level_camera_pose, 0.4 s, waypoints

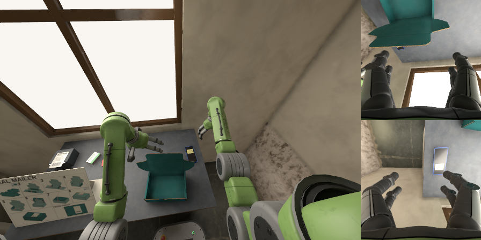R 186 633 494, 0 100 0, -99 0 -17, 92, tips 18 -54 147, 18 54 147, -18 54 147, -18 -54 147. L -168 515 332, 12 94 32, -99 9 12, 126, tips 18 74 147, 18 -74 147, -18 -74 147, -18 74 147. Base. Camera 868, 0 71 71, 100 0 0
R547658374500600500401500483092t500500500i500500500m500500500r500500500 L458629333512594532401509512126t500500500i500500500m500500500r500500500 B500500500

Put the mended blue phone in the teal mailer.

R525691370500600500401500483092i500500499m500501499r500500499 L458629333513594532401509512126t500499501
